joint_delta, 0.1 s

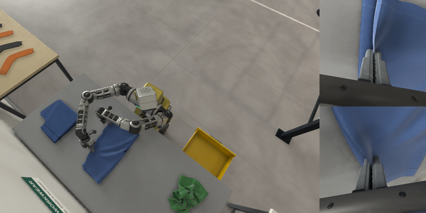R joints 103 36 -97 75 112 -61 24, 591 -112 832, 28 48 -83, -27 87 41, 3. L joints 116 -21 -97 67 118 -95 80, 342 -151 832, 1 17 -99, 8 98 17, 2. Torso joints 180. Base. Camera 540 399 2217, -38 -19 -91, -56 83 6

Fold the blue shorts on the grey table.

R500500500500500500500537 L500500500500500500500538 B500500500
